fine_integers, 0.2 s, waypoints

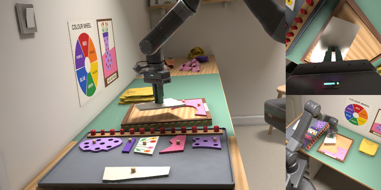R 521 -295 94, 0 1 -100, 52 -86 -1, 11. Base. Camera 733 960 420, -12 -97 -23, -98 14 -10
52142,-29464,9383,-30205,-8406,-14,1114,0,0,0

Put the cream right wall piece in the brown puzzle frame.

52240,-34963,9380,-30747,-6425,69,671,4,2,-1
